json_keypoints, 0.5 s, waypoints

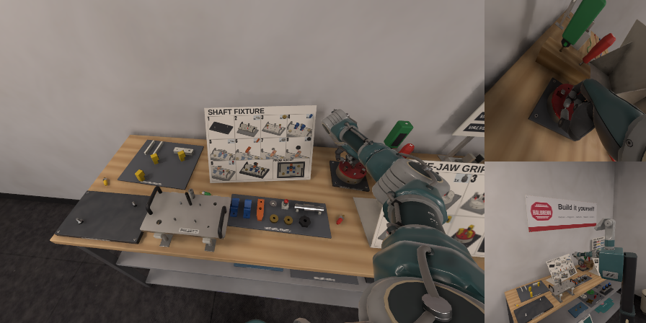R 501 -617 64, 3 0 -100, -54 -84 -1, 0, tips 17 36 106, 19 55 107, 7 45 63, -10 43 56, -22 42 51. Base. Head -20 47. Camera 129 -34 663, 64 -23 -73, -34 -94 0
{"arm": {"points": [497.5, -616.3, 184.3, 506.6, -608.3, 64.5, 495.7, -625.1, 64.2], "thumb": [17.2, 35.6, 106.2], "index": [19.0, 54.9, 107.5], "middle": [6.6, 44.8, 62.6], "ring": [-10.0, 43.1, 55.6], "little": [-21.8, 41.8, 50.8]}, "base": [0.0, 0.0, 0.000], "head": [-0.349, 0.820]}

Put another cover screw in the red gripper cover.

{"arm": {"points": [495.1, -619.9, 183.9, 504.2, -611.9, 64.1, 493.4, -628.7, 63.8], "thumb": [17.6, 40.7, 104.1], "index": [20.0, 49.2, 104.2], "middle": [6.5, 45.0, 63.3], "ring": [-10.2, 43.4, 55.4], "little": [-21.3, 41.8, 50.8]}, "base": [0.1, 0.1, 0.000]}
